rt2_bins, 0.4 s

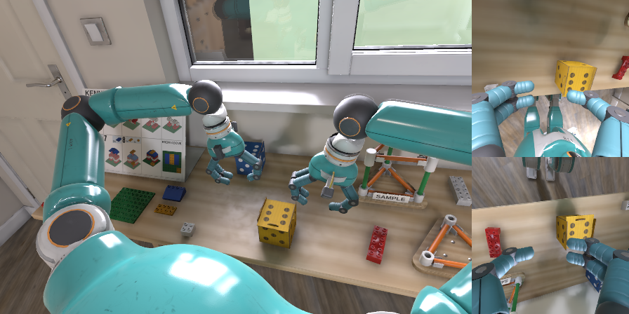R 414 -86 161, 0 22 -98, -9 97 22, 45, tips 0 -32 130, 12 30 130, -12 30 131. L 432 111 159, 3 -21 -98, 12 -97 22, 45, tips 0 32 129, 12 -30 131, -12 -30 131. Base. Camera -35 -165 659, 68 40 -61, 43 -90 -12

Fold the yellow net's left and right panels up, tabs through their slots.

0 128 125 130 127 128 128 163 128 128 128 128 128 128 128 128 128 128 131 130 129 129 128 164 128 128 128 128 128 128 128 128 128 128 128 128
